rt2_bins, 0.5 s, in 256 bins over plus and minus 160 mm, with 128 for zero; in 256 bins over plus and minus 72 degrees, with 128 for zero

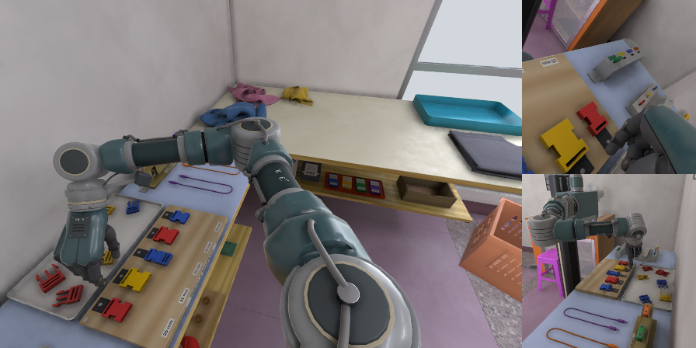R 480 -136 57, 6 3 -100, -54 84 -1, 27, tips 15 18 125, 15 75 125, 6 44 74, -10 40 66, -22 39 59. Camera 93 -79 510, 36 -67 -65, -88 -47 0

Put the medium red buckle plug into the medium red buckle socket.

0 163 175 127 131 127 149 184 128 128 128 128 128 128 128 128 128 128 128 128 128 128 128
